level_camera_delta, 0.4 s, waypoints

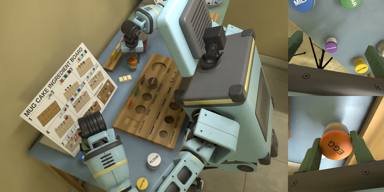R -69 866 853, 0 100 0, 99 0 12, 48. L -160 798 316, 0 100 0, 97 0 23, 110. Base. Camera 941, -1 81 58, 100 1 0

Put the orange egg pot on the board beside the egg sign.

R510450420500532500490 L500500500500499500500 B500500500
